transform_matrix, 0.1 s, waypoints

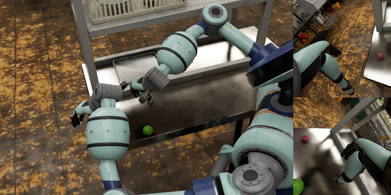R 547 -86 96, 1 -25 -97, 95 -29 8, 60, tips 15 9 124, 21 84 126, 4 84 125, -12 85 122. L 608 151 148, 0 0 -100, -100 0 0, 96, tips 15 12 123, 21 -106 124, 4 -106 125, -13 -107 122. Camera 22 736 960, 40 -64 -66, -88 -47 -7
right matrix: 0.306 0.952 0.006 0.547 0.923 -0.295 -0.247 -0.086 -0.233 0.081 -0.969 0.096; gripper: 0.060; thumb: 0.015 0.009 0.124; index: 0.021 0.084 0.126; middle: 0.004 0.084 0.125; ring: -0.012 0.085 0.122
left matrix: 0.001 -1.000 -0.001 0.608 -1.000 -0.001 0.001 0.151 -0.001 0.001 -1.000 0.148; gripper: 0.096; thumb: 0.015 0.012 0.123; index: 0.021 -0.106 0.124; middle: 0.004 -0.106 0.125; ring: -0.013 -0.107 0.122

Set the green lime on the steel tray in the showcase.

right matrix: 0.223 0.975 -0.008 0.501 0.936 -0.217 -0.277 -0.012 -0.271 0.054 -0.961 0.086; index: 0.021 0.085 0.126; ring: -0.013 0.085 0.121
left matrix: 0.001 -1.000 0.000 0.607 -1.000 -0.001 0.001 0.150 -0.001 0.000 -1.000 0.149
